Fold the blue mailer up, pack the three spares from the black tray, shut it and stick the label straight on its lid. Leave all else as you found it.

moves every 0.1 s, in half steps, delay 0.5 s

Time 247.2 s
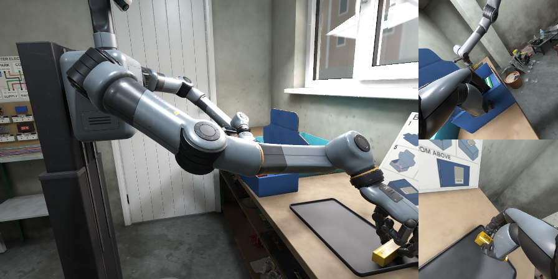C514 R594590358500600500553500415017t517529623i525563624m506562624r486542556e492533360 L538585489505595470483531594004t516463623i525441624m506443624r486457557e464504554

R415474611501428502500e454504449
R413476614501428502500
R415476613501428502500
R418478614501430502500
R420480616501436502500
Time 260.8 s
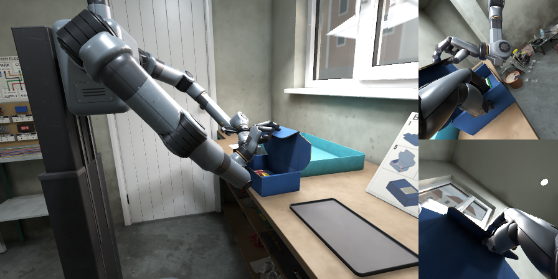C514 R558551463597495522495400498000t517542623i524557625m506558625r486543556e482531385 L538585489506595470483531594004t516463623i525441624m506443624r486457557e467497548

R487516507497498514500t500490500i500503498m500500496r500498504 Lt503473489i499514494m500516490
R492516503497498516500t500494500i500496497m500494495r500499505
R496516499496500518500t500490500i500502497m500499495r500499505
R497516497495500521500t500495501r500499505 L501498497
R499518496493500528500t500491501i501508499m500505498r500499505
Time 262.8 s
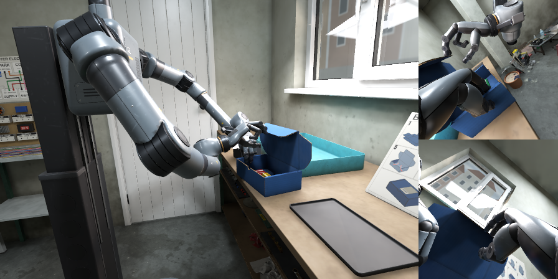C514 R539554461587545520544411510039t516519624i526574625m506574624r487540567e472535363 L538585489505595470483531594004t517463624i525441624m506444624r486457557e467497548

R502498493499500504500
R513488459499492522500
R524478425500484540500 L500498500500502500500
R528472407500482549500e495424385 L502498499500506500500
R530472404501480551500e499404390 L506498500499510498500
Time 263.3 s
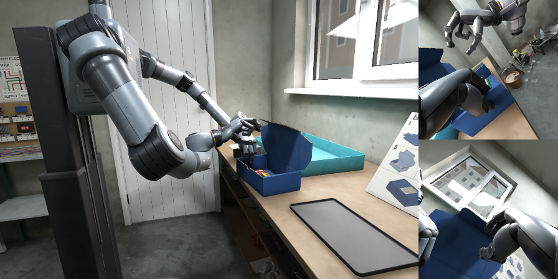C514 R537552460586547520546412510039t516519624i526575625m506575625r487540567e470535361 L538585489505595470483531594004t517463624i525441624m506444624r486457557e467497548

R530472406499480551500e500388398 L508500506497512499500
R530474411499480551500e499374413 L509500507498512501500
R530474411499480551500e500356428 L508500506500512500500
R530474411499482551500 L508498504499510498500
R527478422501486544500
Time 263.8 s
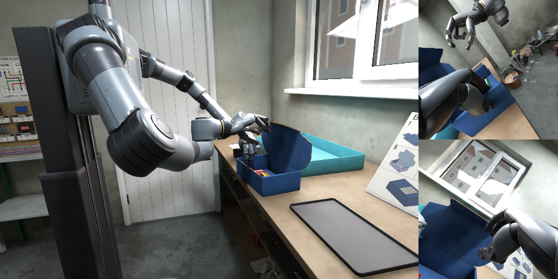C514 R543548440558576531574436520039t516519624i526575625m506575625r487540567e469520338 L538585490504595470488530595004t517463624i525441624m506444624r486457557e468497547

R522482437500488536500 L501498502498502501500
R520486444499490532500
R515488459500494523500
R505494479
hold
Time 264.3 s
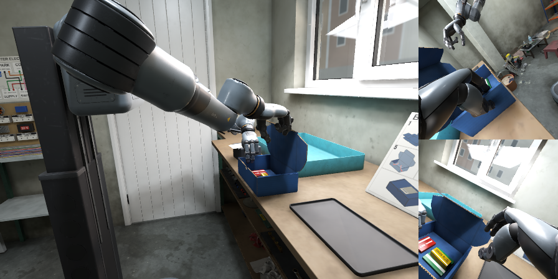C514 R548543420518591537589469533039t516519624i526575625m506575625r487540567e469485321 L540585491502595469496531595004t517463624i525441624m506444624r486457557e472498543

R498500501
R500500500500500500500 Lt501475489i499514494m500515491
Lt500488496i500507498m500507496
R500500500 Lt500501500i500499500m500501500
Lm500499500
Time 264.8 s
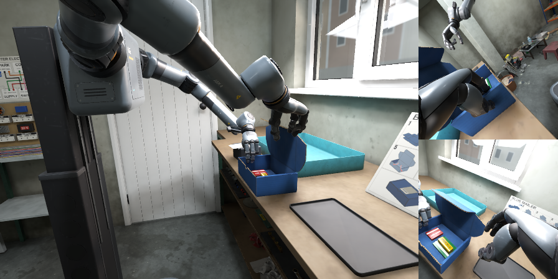C514 R550540411501593538591483538039t516519624i526575625m506575625r487540567e469470321 L540585491501595469496531595004t517463624i525441624m506444624r486457557e472498543

Lt500502500i500498500m500499500
Lt500501500i500498500m500498500
Lt500502500i500497500m500497500
Lt500510499i501491500m500490499r500501504
Lt500511499m500490500r500501505
Lt500508499i501495500r500501505
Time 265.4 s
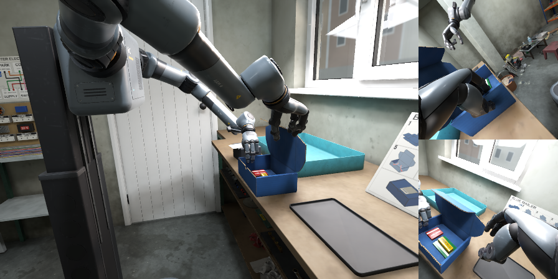C514 R550540411501593538591483538039t516519624i526575625m506575625r487540567e469470321 L540585491501595469496531595009t517466624i525439624m506442624r486457557e472498543

Lt500503500r500501505
Lr500501505
Lr500501504
hold
Lt500499500
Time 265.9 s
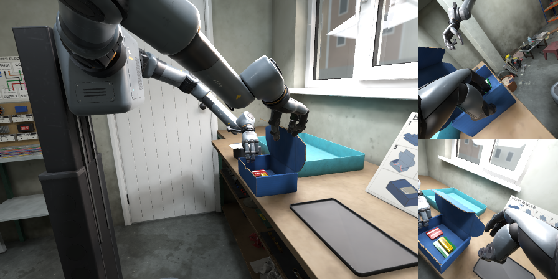C514 R550540411501593538591483538039t516519624i526575625m506575625r487540567e470470321 L540585491501595469496531595027t517475623i526431624m506432624r487458561e472498543

hold
Lt500501500i500498500m500498500
L500478500
L499444503
R504504501498488488500 L495428515500496500500t500502500m500499500
R512512504494468466500 L484434531497492499500i500499500m500499500
R515518505491456452500 L478448546496490495500m500499500
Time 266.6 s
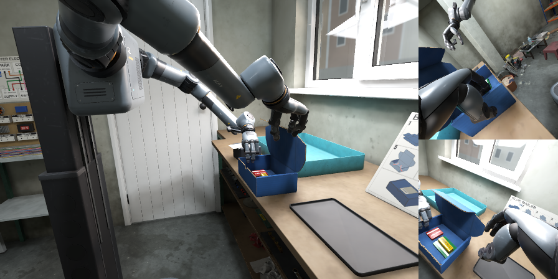C514 R550540411501593538591483538039t516519624i526575625m506575625r487540567e470470321 L540585491501595469496531595029t517476623i526431624m506431624r487460566e472498543

R516522503491452450500 L478462552493494487500t500501500i500499500m500499500
R516524503491452450500 L488476549492504473500m500499500
R518522504490452448500 L497488539495516457500t500501500i500499500m500499500
R520522501490452448500 L505496532498526448500
R520522501493452450500 L508498529499528443500t500501500i500499500m500499500
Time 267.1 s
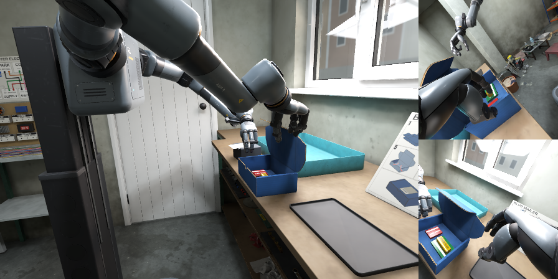C514 R552542412510593536581471552039t516519624i526575625m506575625r487540567e469476321 L538571495504595468493532595033t517478623i526429624m506428624r487460566e465487553

R520524501493452450500 L510498528498528441500t500501500
R520524501491452450500 L509498531498528441500t500501500i500499500m500499500
R520522501491452450500 L509500531500528441500t500501500e490516501
R520522501491452450500 L511500530501528442500t500501500i500499500m500499500
R522524501491452450500 L515500529499528443500t500501500
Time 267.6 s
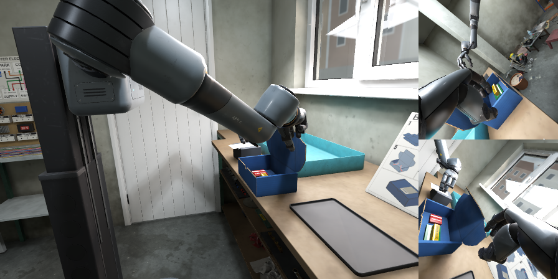C514 R559548412539583539524449583039t516519624i526575625m506575625r487540567e470490323 L538565507535585462520533592035t517479623i526427624m506427624r487460566e455488558

R522524501491454450500 L515500529499528445500
R523522500490452448500 L529494521500522453500
R523522500490452448500 L548488508500514470500
R524522502489454451500 L566482495499508485500
R525524499489454451500 L577478489501502496500
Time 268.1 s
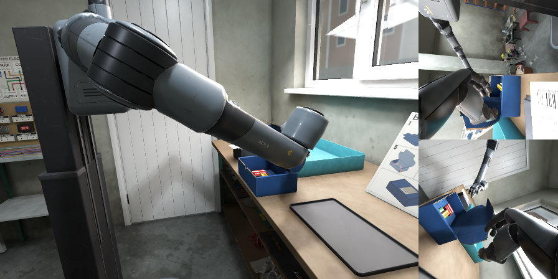C514 R564553413553566553469458585039t516519624i526575625m506575625r487540567e478499331 L541564514561561450553515583038t517480623i526426624m506426625r487460566e452494558

R519518500491464463500 L562480489
R508506499496484482500 L528490494
hold
R496496499 L496498501
R498498501
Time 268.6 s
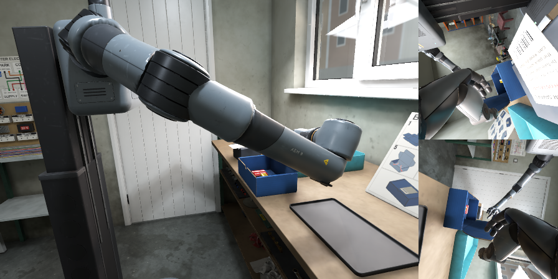C514 R569559414552546572422492562039t516519624i526575625m506575625r487540567e489504345 L553560517568541440567498574038t517480623i526426624m506426625r487460566e463500550

hold
hold
hold
R500500500 L500500500
hold
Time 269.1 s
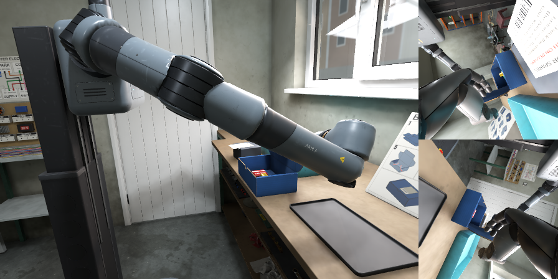C514 R571560414549541577415503553039t516519624i526575625m506575625r487540567e491504348 L558558516569542440567497575038t517480623i526426624m506426625r487460566e465501547

R502502499
hold
R500500500
R498500505t500503500i500497500m500497500 L501500496t500497500i500502500m500503500
R494500524t501505499m500497499r500500499 L500500477501500497500t501496500i500501500m500502500
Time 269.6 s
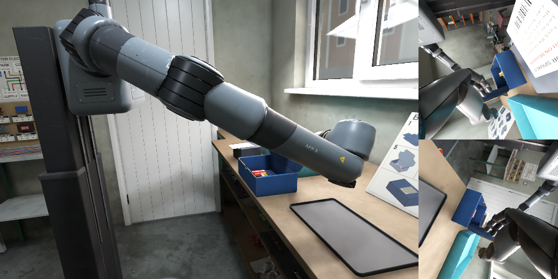C514 R571560414549541577415503553039t516519624i526575625m506575625r487540567e491505348 L559559516569542440567497575038t517480623i526426624m506426625r487460566e466501547

R490502542500498500500t501514497i499493499m500493498r500500497 L500502458t501488498i500505499m500506498r500500498
R488504549501498497500t500503500i500497500m500497500r500499500 L500502451499498498500t500497500i500504500m500503500r500500501
R487504547t500508499i500496499m500496499r500500499 L500502453499498498500t500496500i500502500m500503500r500500499
R491502539t500496501i500499500m500500501r500500502 L499502462t501489498i500506500m500506499r500500498
R493500528t500502500i500498500m500498500r500501501 L499500473t500503501i500502501m500503501r500500501
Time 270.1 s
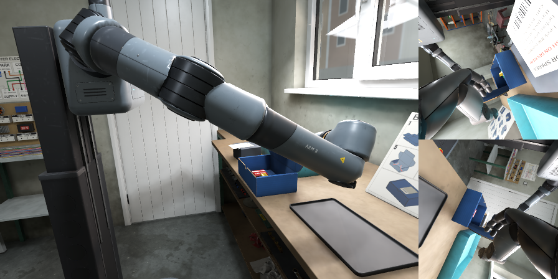C514 R571561415549541576415503553037t517520624i526574625m506573625r487540567e491505349 L559559515569542440567497575036t517479623i526427624m506427625r487460566e465501547

R495500517t501513496i499492498m500493498r500500499 L499500485i500503501m500504501
R498502505t500499501i500497501m500496501r500500501 L500500494i500503500m500503501r500500502
Rt500495501i500498501m500497501 Lt500501500m500502500
Ri500499501m500503501r500500501 Lt500489498i500505499m500504498r500500499
Rt500505499i500497499m500497499 Lt500496500i500502500m500502500r500500501
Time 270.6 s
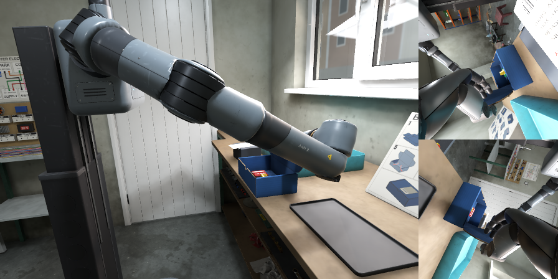C514 R569561427549540577415504552024t517528623i525568624m506568624r487540566e492506350 L559560503570541441566496575020t518469622i525432624m506433623r487460565e464501549

Rt502524493i499490497m500490496r500500497 Lt500496500i500502500r500500501
Rt504537485i499484494m500482492 Lt500501500i500499500m500499500r500500501
Rt504533484i499485494m500482491r500500497 Lt501488497i500506499m500505498r500500498
R500498500499500498500t503523489i499487495m500481491r500500497 Lt502477492i499511496m500511495r500500497
Rt502518493i499488496m500484493r500500497 Lt503473489i499514495m500513494r500500497
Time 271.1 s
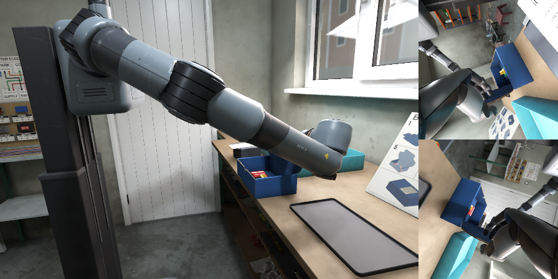C514 R568562428549540577415504552021t517527623i525563624m506565624r487540567e491506350 L559560502570541441566496575015t517469623i525438624m506438624r487460566e464501548

Rt502513495i499490497m500488495r500500497 Lt502483493i499507497m500510495r500500497
Rt502513495i499491497m500490495r500500497 Lt502486495i500506498m500512495r500500497
R500500500t502511496i499493497m500492496 Lt502483493i499508497m500514494r500500497
Rt502515493i499491496m500490495r500501497 Lt503482492i499509497r500500497
R500500500t503524487i499486493m500486492 Lt503479491i499510497m500515493r500500497
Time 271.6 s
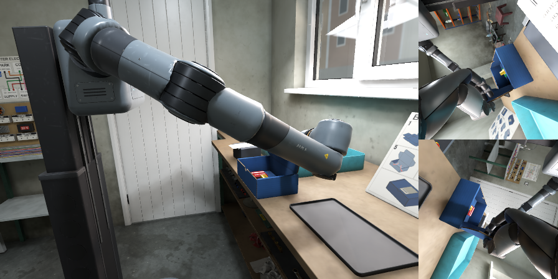C514 R568562428549540577414505552000t517542620i524557623m506558623r487540562e492506350 L559560502570541441566496575002t517461621i524444622m506440623r487460565e464501548

Rt504525486 Lm500515493
Rt504528486i499483493m500482491r500501499 Li499510496r500499497
Lt503478490i499511495m500516492
Ri499482492r500501499
R498502501501506502500r500501499 L497502499500492500500
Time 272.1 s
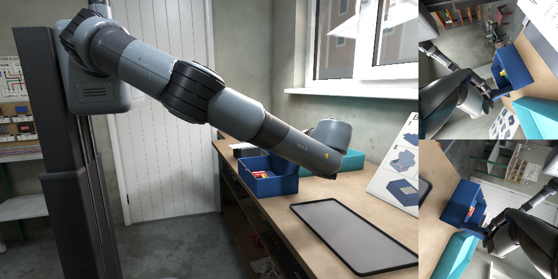C514 R568562428549540577415505552000t517541621i524556623m506557623r487541558e492506351 L559560502570541441566496575001t517460621i524445622m506441624r487460561e464501548

R484504504503530501500 L488502490499470498500i499511496r500499499
R469504509503554501500 L476502481497446499500
R460504512502564499500 L469500473496436499500
R461506516504562499500 L472500470496436499500
R469506520504550501500 L478500469497450499500
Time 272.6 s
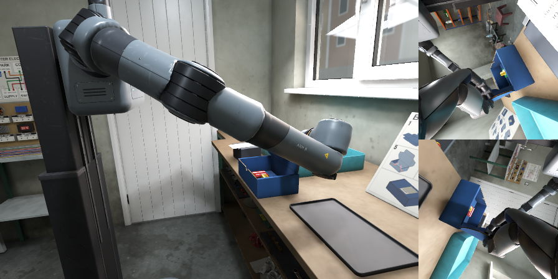C514 R568562428549540577415505552000t517541621i524556623m506556623r487542557e491506350 L559560502570541441566496575000t517460621i524446623m506443624r487459557e463501549

R470508523503536501500 L482502468497464499500
R470510530502522499500 L485502463499478496500t504477490i499511495m500515492r500499500
R469512532502510495500 L486504460500490494500
R470518530503502486500 L485510463501498485500
R470526523504498475500 L480518469503500473500i499513494
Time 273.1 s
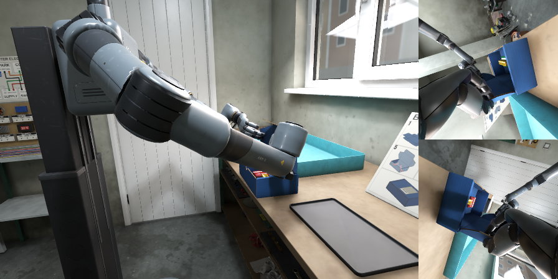C514 R562562431579539548447502585000t517541621i524555623m506556623r486543556e473513335 L554560497589539478524498597000t517461621i524446623m506443624r486458556e441505559

R467538514506498464500i498481491 L475526479505500460500
R466546506507498455500 L473530489506500451500i499517493m500511494
R468554499507500449500 L472536493506500447500t501481492
R473556497506500451500t505528484i499483492m500486492 L479536495507500449500
R485542499504502471500 L488524496505500466500
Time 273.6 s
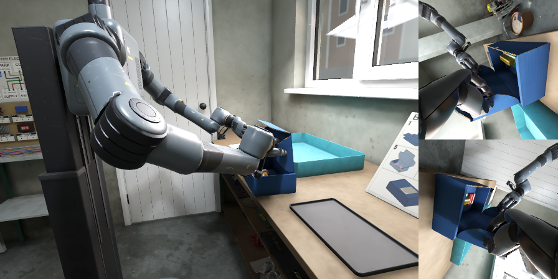C514 R555564437588529538460504591000t517542620i524556624m506554623r486543556e462525338 L549563489595530491510495599000t518458621i524444624m506447623r486457556e431519553

R496522501500502489500
hold
L502500495499502498500
hold
R501510502
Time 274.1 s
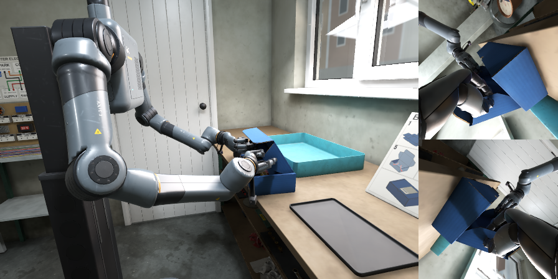C514 R548572437592490538463513592000t517543620i524557624m506554623r486543556e439544357 L542571488599491493506486599000t519458621i524443625m506446623r486457556e415539533

hold
L501504497
Rt503521490i499486494m500489494 L501508497
Rt501507497i500495498m500496498 L501510496t500482492i499518491
Rt500499500i500501500m500501500 L502510495
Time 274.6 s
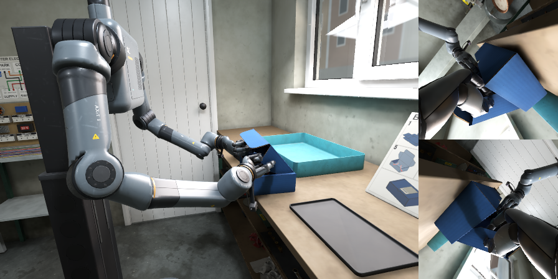C514 R548572437592488538464514592000t517543620i524557624m506554623r486543556e439544357 L542571488599489492506485599000t519458621i524443625m506446623r486457556e415539532

Rt500499500i500501500 L502510495
Rt500499500i500502500m500502500 L502510493
Rt501500499i500503500m500502500
Rt501495500i501506500m500507500r500499502 L499504496
Rt501490501i501507500m500509500r500499505
Rt501488502m500508501r500497507
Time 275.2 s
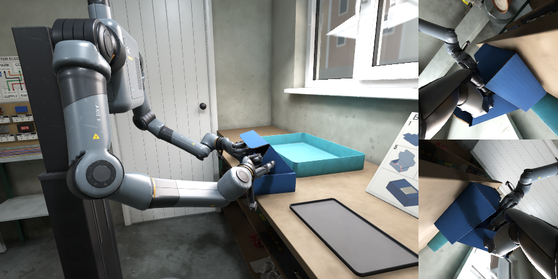C514 R548573437592489538464514592000t517541621i524558624m506556623r486543556e439544357 L543573488599489493506486599000t518458621i524444624m506447623r486457556e416540531

Rt501489502r500498507
Rt501492502m500502501r500499505
Rt500497501r500500503
Rt499502500r500500502
Rt499504500
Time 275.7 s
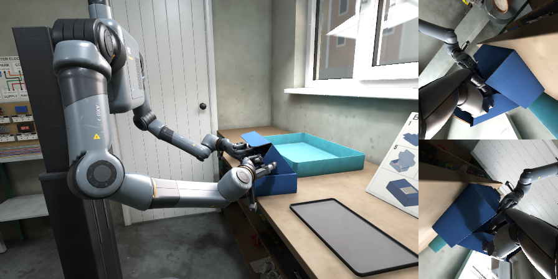C514 R548573437592489538464514592019t517529622i525565624m506564623r487541561e439544357 L543574488599489492506486599000t518458621i524444624m506447623r486457556e416540531

hold
R499500498t500503500
R497498499t500503500
Rt500504499
hold
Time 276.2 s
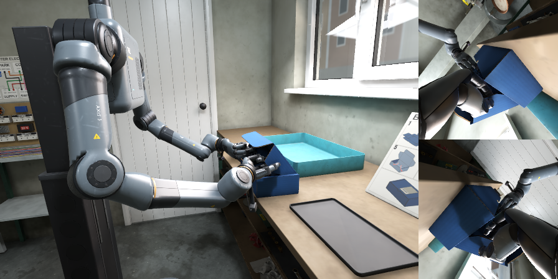C514 R548573437592489538464514592026t517524624i525566624m506566624r487540566e439544357 L543574488599489492506486599000t518459621i524444624m506447623r486457556e416540531

hold
R474496492501504497500
R448492485501508497500t500502500i500502500m500502500
R434492483
R439494479t500497500i500504500m500504500 Lt500482492i499518491
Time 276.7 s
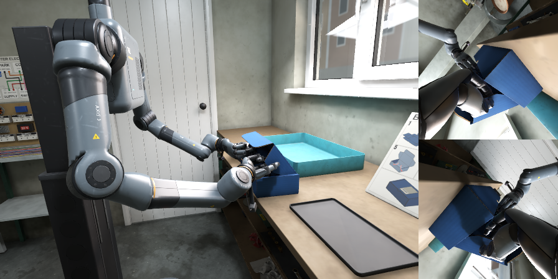C514 R547573437592489538464514592024t517526624i525566624m506566624r487540566e439544357 L543574488599489492506486599000t518459621i524444624m506447623r486457556e416540531

R461494463t500494500i500504500m500504500
R485492446t500496500i500502500m500502500
R496490436t500495500i500503500m500503500
R499488437503502503500
R501484455513506523500t500492500i501508500m500508500
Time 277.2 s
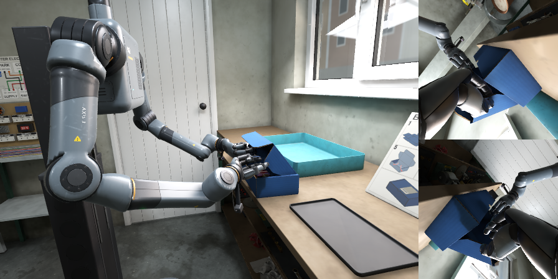C514 R534571432593488534467514593026t517527623i526569624m506569624r487540566e425543355 L543574488599489492506486599000t517459621i524445624m506447623r486457556e416540531

R501480480524510544500t500488500i501511500m500512500
R500478494530512555500m500510500
R500476494532514559500
R502476493532514559500
R502478493531512557500
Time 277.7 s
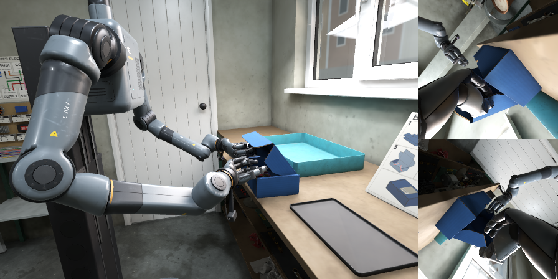C514 R533568418595497531469505595041t517518623i526576624m506576625r487540566e420538346 L543574487599489492506486599000t517459621i524445624m506447623r486457556e416540531

R501478491529512558500
R503476490530512559500
R506478492532512559500
R506478492531514557500
R505478490531514557500
